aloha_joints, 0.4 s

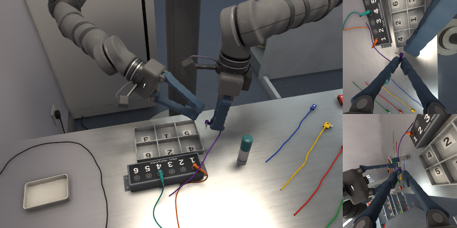R joints 63 14 -71 74 -88 40 -147, 630 178 114, 19 90 -39, -6 -38 -92, 14. L joints 80 39 -77 80 -133 105 -78, 647 236 100, 12 -8 -99, -99 -10 -12, 5. Camera 1134 256 632, -67 -19 -72, -25 97 -2
[1.401, 0.673, -1.348, 1.394, -2.321, 1.834, -1.356, 0.04, 1.091, 0.245, -1.234, 1.285, -1.540, 0.705, -2.563, 0.12]

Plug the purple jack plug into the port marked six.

[1.401, 0.673, -1.348, 1.394, -2.321, 1.834, -1.355, 0.00, 1.075, 0.212, -1.203, 1.221, -1.482, 0.748, -2.693, 0.12]
